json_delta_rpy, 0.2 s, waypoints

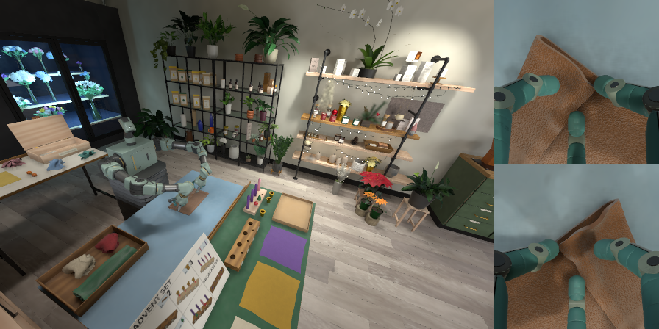R 506 -91 31, -43 -2 -90, -49 84 22, 39, tips 0 -28 147, 24 13 147, -24 14 147. L 497 141 31, -43 -2 -90, 42 88 -22, 39, tips 0 28 146, 23 -14 147, -24 -14 147. Base. Camera 1324 -837 1039, -31 80 -51, 91 40 6

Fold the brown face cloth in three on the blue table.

{"right": {"position": {"x": 5.2, "y": 0.3, "z": 0.4}, "rotation": {"roll": 0.1, "pitch": -3.0, "yaw": 0.0}, "thumb": {"thumb_x": 0.0, "thumb_y": -0.3, "thumb_z": 0.0}, "index": {"index_x": 0.6, "index_y": 0.6, "index_z": 0.2}, "middle": {"middle_x": -0.4, "middle_y": 0.4, "middle_z": 0.0}}, "left": {"position": {"x": 5.3, "y": 0.5, "z": 0.9}, "rotation": {"roll": -0.1, "pitch": -2.9, "yaw": 0.0}, "grip": 0.28, "thumb": {"thumb_x": 0.0, "thumb_y": 0.3, "thumb_z": 0.0}, "index": {"index_x": 0.6, "index_y": -0.4, "index_z": 0.2}, "middle": {"middle_x": -0.5, "middle_y": -0.4, "middle_z": 0.0}}}
